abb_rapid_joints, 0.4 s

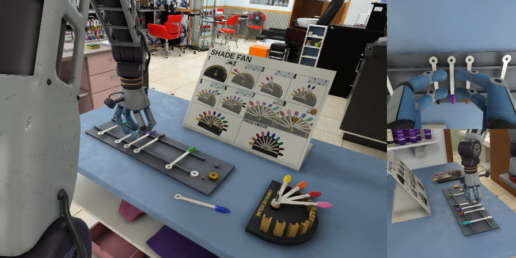R joints -31 27 108 -1 45 -56, 747 273 49, 0 -1 -100, 3 100 -1, 13, tips 18 -14 130, 18 14 131, -18 14 131, -18 -14 131. Torso joints 361. Base. Camera 267 -215 437, 76 45 -48, 54 -84 6
MoveAbsJ [-31.5,27.5,107.7,-0.5,44.8,-56.3], vmax, fine, tool0;
g_MoveTo 12.7;
Set_thumb [18.4,-14.5,130.4];
Set_index [18.4,14.2,130.7];
Set_middle [-18.4,14.4,130.7];
Set_ring [-18.4,-14.5,130.8];
Set_torso [361.2];
Set_base [0.0,0.0,0.0];

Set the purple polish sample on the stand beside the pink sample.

MoveAbsJ [-31.4,27.8,108.1,0.1,43.8,-56.9], vmax, fine, tool0;
g_MoveTo 12.9;
Set_thumb [18.4,-14.6,130.5];
Set_index [18.4,14.1,130.6];
Set_middle [-18.4,14.2,130.6];
Set_ring [-18.4,-14.6,130.8];
